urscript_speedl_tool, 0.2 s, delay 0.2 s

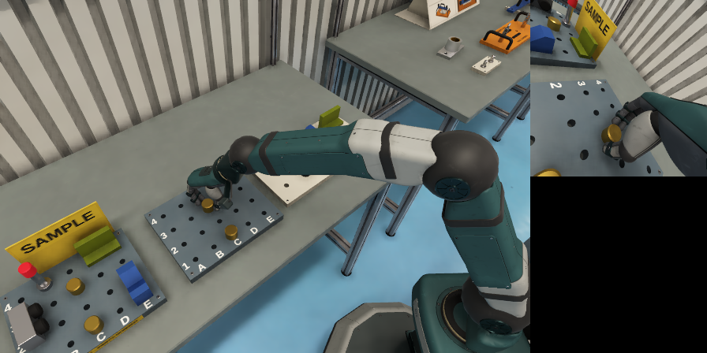R -139 691 500, 0 100 0, -90 0 44, 32, tips 15 22 124, 23 71 125, 7 69 126. Base. Camera 733, 0 76 65, 100 -1 0

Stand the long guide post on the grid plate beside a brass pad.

speedl(in_tool([-0.079, -0.027, -0.121, 0.00, 0.01, 0.12]), a=5)
rq_move(141)
set_thumb([0.000, 0.000, 0.000])
set_index([0.000, 0.000, 0.000])
set_middle([0.000, 0.000, 0.000])
set_base([0.000, 0.000, 0.00])
